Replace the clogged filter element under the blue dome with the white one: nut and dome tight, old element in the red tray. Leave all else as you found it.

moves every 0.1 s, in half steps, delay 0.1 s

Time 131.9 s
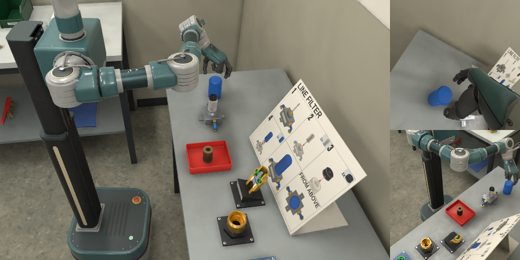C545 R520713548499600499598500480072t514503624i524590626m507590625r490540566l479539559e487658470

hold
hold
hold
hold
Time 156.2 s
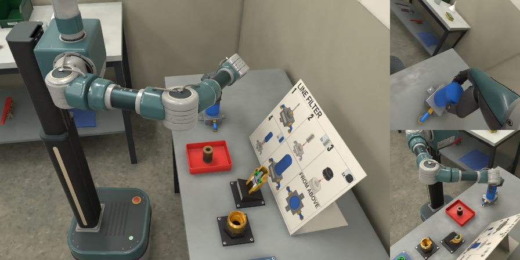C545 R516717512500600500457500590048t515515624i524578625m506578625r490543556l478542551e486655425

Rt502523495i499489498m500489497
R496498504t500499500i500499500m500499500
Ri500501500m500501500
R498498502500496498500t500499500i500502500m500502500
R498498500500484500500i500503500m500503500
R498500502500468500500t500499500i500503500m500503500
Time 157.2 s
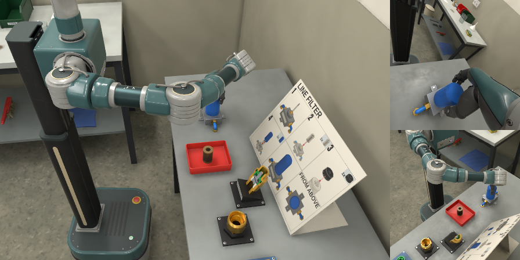C545 R516717513500600501416500554066t514506624i524586626m506586626r490541559l478540554e490659443

R494498501498378500500l500500503
R496498500498380498500t500502500r500500502l500500502
R496498500498380498500r500500502l500500502
R498498500496378498500t500501500r500500502
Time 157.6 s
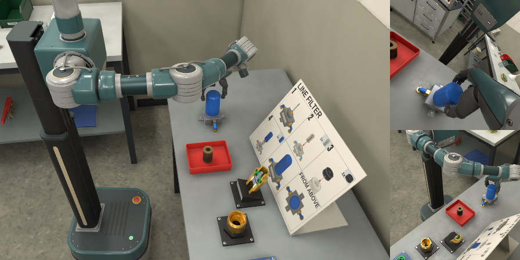C545 R516717513500600502408501461062t515508624i524585626m506585626r490540564l478539559e489657463

R498498500496378498500r500500502e490466541
R498500500498378500500e494468518
R498500498498378500500e501488490
R498500498498378500500e505502466
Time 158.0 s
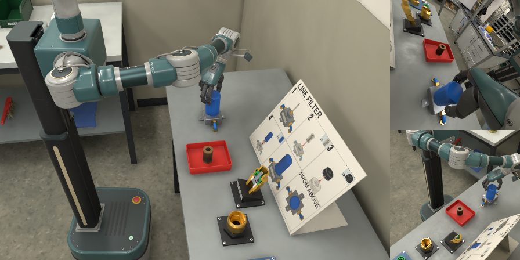C545 R516717513499600501461500408062t515508624i524585626m506585626r490540566l478539559e488652466

R498500500500380498500e508500457
R500498500500380498500e507492444
R500498500500380498500e502456442
R498498500500380500500
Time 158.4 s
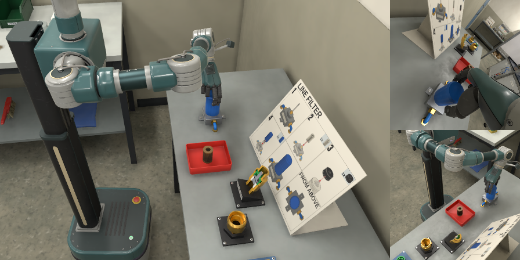C545 R516717513500600500546500411062t515508624i524585626m506585626r490540566l478539559e489648455

R498498500500382500500
R498500500500382500500
R500500500500380500500
R498500500500380500500
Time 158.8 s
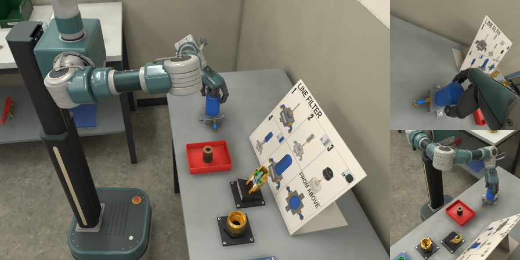C545 R516717513500600500597500477062t515508624i524585626m506585626r490540566l478539559e487641437

R498500500500382500500
R498500500502386500500
R500498500502404500500
R502498500502422500500
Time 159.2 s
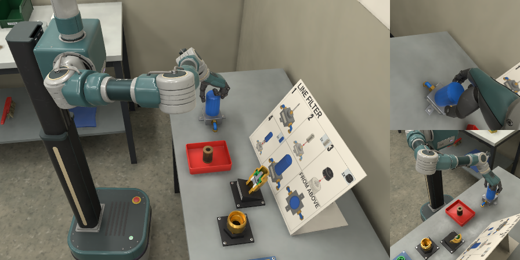C545 R515717512500600499578500562062t515508624i524585626m506585626r490540566l478539559e483641420

R502500502502432502500
R502498504502444500500
R502498502502470500500
hold
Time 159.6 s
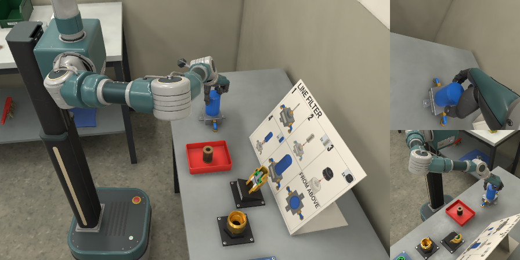C545 R516717513500600500550500587062t515508624i524585626m506585626r490540566l478539559e481640417

hold
R498500502500500500500
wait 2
Rt500505500i500496500m500495500
Rt500510500i500490500m500490500
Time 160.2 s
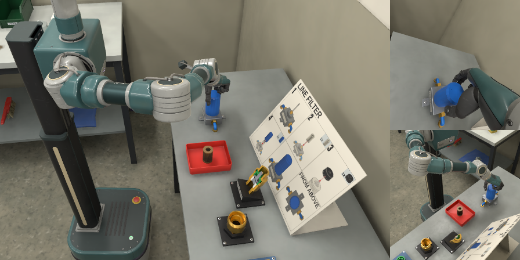C545 R516717512500600500549500587061t515509624i524585626m506585626r490540566l478539559e481641417

Rt500512500i500489500m500488500
Rt500503500i500495500m500494500
Rt501519497i499492499m500492497r500500498l501500499
Rt503536491i498485497m500485494r500500497l501500497
R496500502500510500500t504544486i498480495m500481493
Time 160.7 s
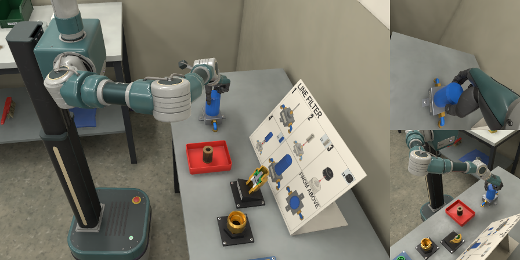C545 R516717512500600500549500587050t515514624i524579626m506579625r490540564l479539558e481641417

R496500504500536500500t504542487r500500497l500500497e504530496
R498500504498558500500t504543486i498477495m499477493r500500497e509558495
R498500502500570500500r500500497l500500498
R498500502500586500500r500500497l501501498
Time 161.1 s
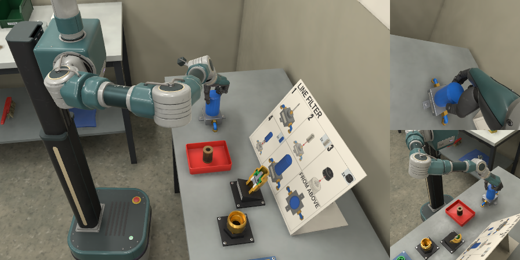C545 R516717512499600500571501570049t514515624i524578625m506579625r490540561l479539555e483648417

R498500504498602498500
R498500504498614498500r500501497l500501498
R498500502500618500500
R498500502500620500500
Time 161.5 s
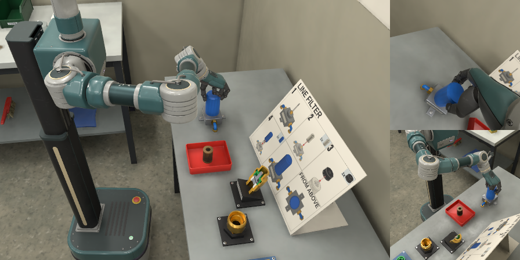C545 R516717513500600500600500504049t514515624i524578625m506579625r491541558l479541553e488650433

R498500502498620500500t506543485r499501499l500501499
R496500504498618500500e506492605
R496500504498618500500e498480600
R496498504498620500500r500502499l500500499e498518586
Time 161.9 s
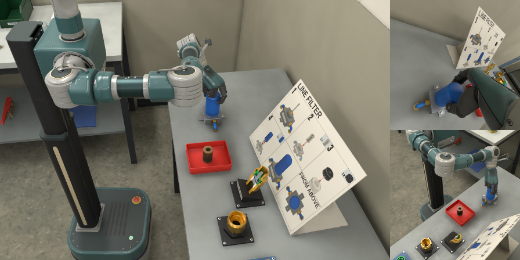C545 R516717512500600501569500428049t515515624i524578625m506579625r490542557l478542552e489650453

R496498502500620502500e497538568
R496500502500620502500e492514560
R496500502500620502500e491492555
R496498502500618500500e492494539
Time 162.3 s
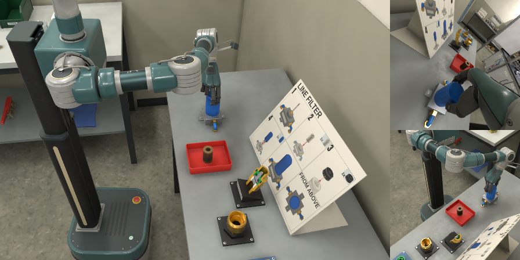C545 R516717513500600500491500400049t515515624i525579626m506579626r490543556l478542551e488653466

R496498504500616500500
R494498503500582500500
Rt516542486m499476492
R491498505502510500500t521541487i494478495
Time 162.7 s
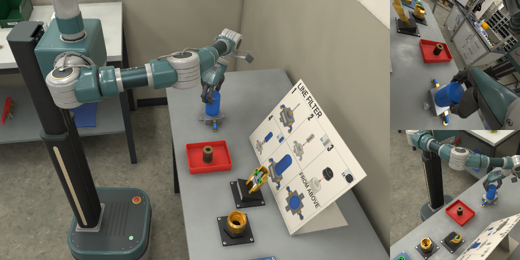C545 R516717512500600499432499427046t503517623i527577626m507579626r490543556l478542551e488655468

R496498504t522542486i494477494
hold
Rt517537489i495479495m499483494
Rt507516498i498491499m500493498
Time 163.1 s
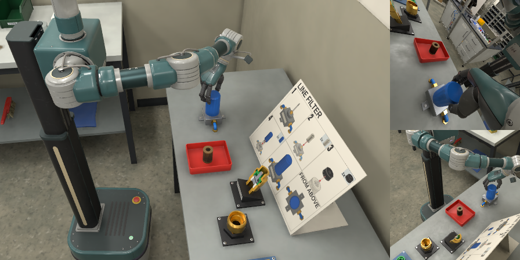C545 R515717513500600499431499428046t508516624i526578626m506576625r490543556l478542551e488655468

R502496500t499500500i501500500m501500500
Rt500499500i501501500m501501500
Rt501498500i500501500m500501500
Rt501498500i500501500m500501500
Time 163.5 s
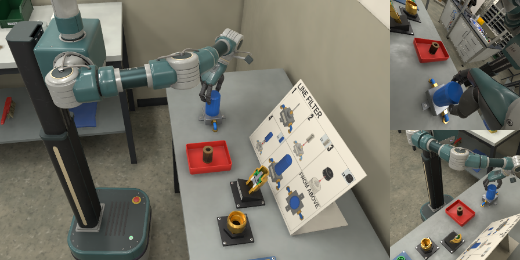C545 R516717513500600500430499429051t507514624i527581626m506580626r490543556l478542551e488655468

Rt501495500i499503500m500503500
R498490500t504491500i498509499m500509499r500499502l500499501e498486502
R496478500t505489500i497513499m500516499r500498506l501498505e498476502
R494458497500496498500t505489501i498512500m500514500r500498504l500499504e496456498
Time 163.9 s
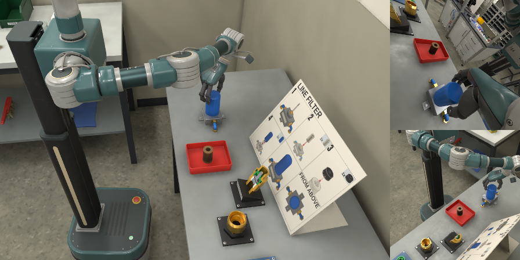C545 R516715513500600500430500429069t511506624i525590625m506589625r490542558l478540553e488652468

R493440493498492498500t504493500i499505500m500506500r500498506l501499506e494444497
R483432472491474489500i499500500m500499500r500499505e495432473
R467434448484454478500t501500500l501499504e496428443
R459438432481440470500r500500502e489416429
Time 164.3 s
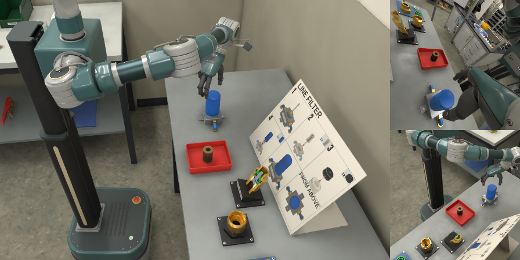C545 R513702507509599495444501417081t515499624i524594625m506595625r490540565l479539559e487638462

R457442427481436464500l500500501e468382439
R464456438487446471500e456382457
R472470457492462481500e463418470
R486486479495480491500e482464482
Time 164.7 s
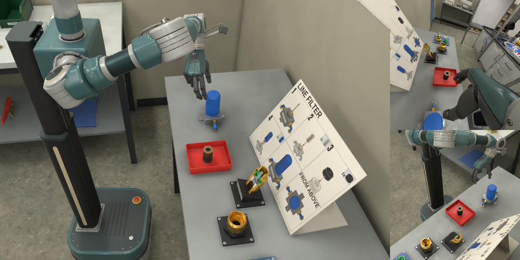C545 R506692494533594494481500402080t514499624i524594625m506594625r490540566l479539560e480617451

hold
R500500502500500500500
hold
hold
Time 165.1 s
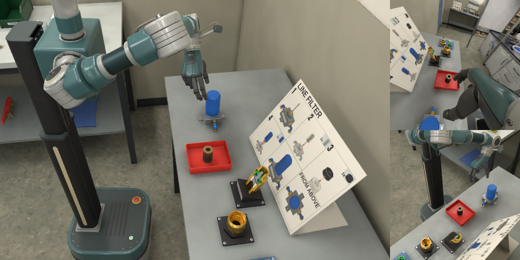C545 R507692493533594494482500402080t514499624i524594625m506594625r490540566l479539560e479616450

hold
hold
hold
hold
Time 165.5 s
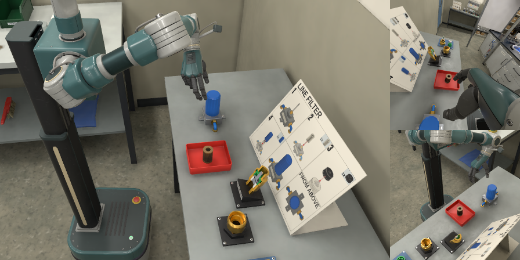C545 R506692493533594494482500402080t514499624i524594625m506594625r490540566l479539560e479616450

hold
hold
hold
hold
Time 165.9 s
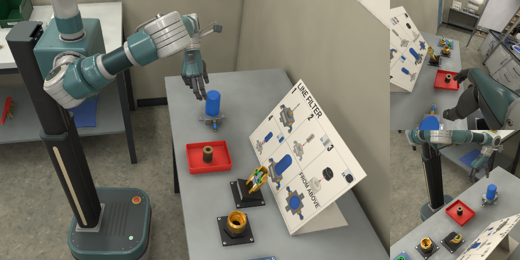C545 R506692493533594494482500402080t514499624i524594625m506594625r490540566l479539560e479616450

done
